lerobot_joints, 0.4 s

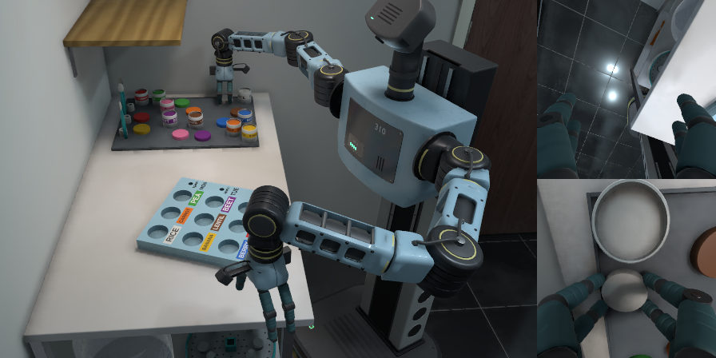R joints 84 109 -95 54 -82 82 59, 152 -774 844, 0 -1 -100, 43 90 -1, 42, tips 18 -32 130, 19 26 130, -19 25 130, -19 -31 131. L joints 88 44 -74 84 -93 104 -50, 532 235 949, 0 0 -100, 0 -100 0, 112, tips 19 66 131, 19 -66 131, -19 -66 131, -19 66 131. Torso joints 610. Base. Camera 835 772 1676, -40 -71 -58, -88 48 2
{"right_j1.pos": 83.8, "right_j2.pos": 109.4, "right_j3.pos": -95.2, "right_j4.pos": 53.8, "right_j5.pos": -81.9, "right_j6.pos": 81.6, "right_j7.pos": 59.0, "right_grip.pos": 37, "right_thumb_x.pos": 18.4, "right_thumb_y.pos": -32.0, "right_thumb_z.pos": 130.4, "right_index_x.pos": 18.6, "right_index_y.pos": 25.9, "right_index_z.pos": 130.0, "right_middle_x.pos": -18.6, "right_middle_y.pos": 25.0, "right_middle_z.pos": 130.4, "right_ring_x.pos": -18.6, "right_ring_y.pos": -31.1, "right_ring_z.pos": 130.7, "left_j1.pos": 87.9, "left_j2.pos": 43.7, "left_j3.pos": -74.3, "left_j4.pos": 84.4, "left_j5.pos": -93.0, "left_j6.pos": 104.1, "left_j7.pos": -49.9, "left_grip.pos": 100, "left_thumb_x.pos": 18.6, "left_thumb_y.pos": 66.1, "left_thumb_z.pos": 131.0, "left_index_x.pos": 18.6, "left_index_y.pos": -66.1, "left_index_z.pos": 131.0, "left_middle_x.pos": -18.6, "left_middle_y.pos": -66.1, "left_middle_z.pos": 131.0, "left_ring_x.pos": -18.6, "left_ring_y.pos": 66.2, "left_ring_z.pos": 131.0, "t1.pos": 610.0, "forward.pos": 0.0, "left.pos": 0.0, "turn_left.pos": 0.0}

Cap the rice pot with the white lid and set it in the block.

{"right_j1.pos": 80.5, "right_j2.pos": 117.7, "right_j3.pos": -82.0, "right_j4.pos": 62.6, "right_j5.pos": -85.8, "right_j6.pos": 91.2, "right_j7.pos": 60.5, "right_grip.pos": 22, "right_thumb_x.pos": 18.4, "right_thumb_y.pos": -20.5, "right_thumb_z.pos": 128.4, "right_index_x.pos": 18.6, "right_index_y.pos": 16.4, "right_index_z.pos": 128.0, "right_middle_x.pos": -18.6, "right_middle_y.pos": 13.4, "right_middle_z.pos": 127.6, "right_ring_x.pos": -18.6, "right_ring_y.pos": -15.5, "right_ring_z.pos": 127.5, "left_j1.pos": 88.2, "left_j2.pos": 43.7, "left_j3.pos": -74.2, "left_j4.pos": 84.4, "left_j5.pos": -92.8, "left_j6.pos": 104.4, "left_j7.pos": -49.8, "left_grip.pos": 100, "left_thumb_x.pos": 18.6, "left_thumb_y.pos": 66.1, "left_thumb_z.pos": 131.0, "left_index_x.pos": 18.6, "left_index_y.pos": -66.1, "left_index_z.pos": 131.0, "left_middle_x.pos": -18.6, "left_middle_y.pos": -66.1, "left_middle_z.pos": 131.0, "left_ring_x.pos": -18.6, "left_ring_y.pos": 66.2, "left_ring_z.pos": 131.0, "t1.pos": 607.4, "forward.pos": 0.1, "left.pos": 0.1, "turn_left.pos": 0.0}
